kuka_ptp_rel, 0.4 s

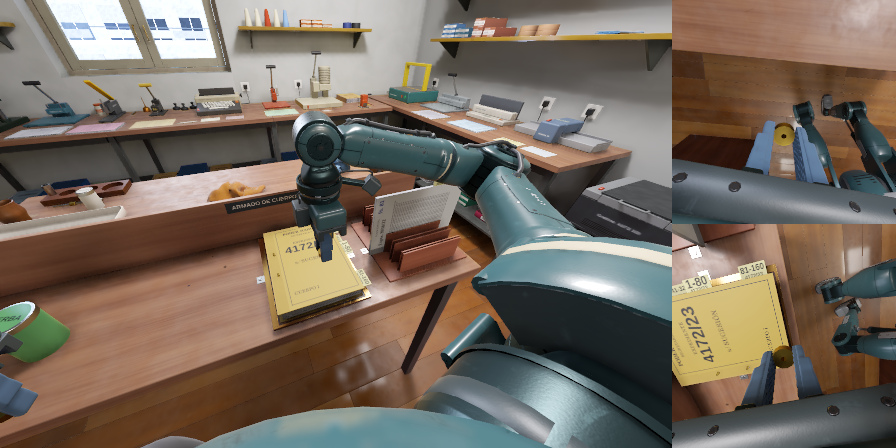R joints 86 55 -72 122 96 -104 -9, 373 -210 200, -1 -1 -100, -97 24 1, 21. L joints 116 55 -108 123 -76 86 43, 373 210 197, 0 1 -100, -37 -93 -1, 22. Torso joints 438. Base. Head -35 38. Camera 100 -49 510, 65 -45 -62, -57 -82 0

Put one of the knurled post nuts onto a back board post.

R: PTP_REL {A1 0.07, A2 -0.09, A3 0.01, A4 0.11, A5 0.04, A6 -0.06, A7 0.20}
R: GRIP(0.5)
L: PTP_REL {A1 0.04, A2 0.19, A3 0.00, A4 0.14, A5 -0.02, A6 0.00, A7 -0.04}
L: GRIP(0.0)
SET_base({forward 75.7, left 25.9, turn_left -10.06})
